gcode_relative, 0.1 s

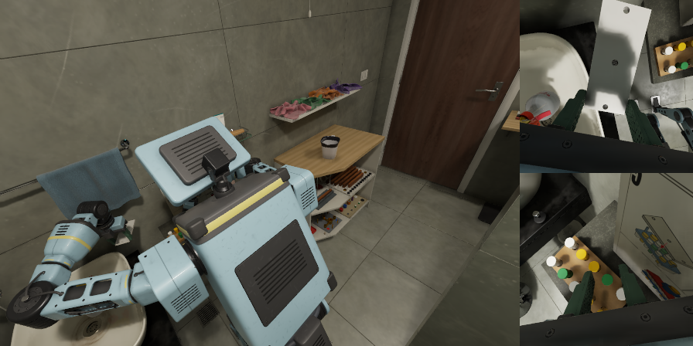R 566 72 69, 26 47 -84, 87 -50 -1, 36. L 506 355 174, 15 -6 -99, -42 -91 0, 57. Base. Camera -403 232 864, 67 -49 -56, -65 -75 -12

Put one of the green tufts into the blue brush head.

T1 G91 G1 X-2.8 Y0.2 Z-11.7
T2 G91 G1 X0.0 Y0.0 Z0.0 A0.0 B0.0 C0.0 S47.3
